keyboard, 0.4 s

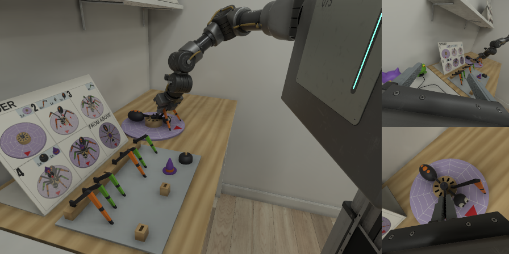R -114 387 940, -41 76 50, 77 0 64, 5. L -223 180 87, -45 15 88, 89 4 44, 110. Base. Camera 485, 2 44 90, 100 -5 0

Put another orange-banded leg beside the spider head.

R> f4 s1 x5
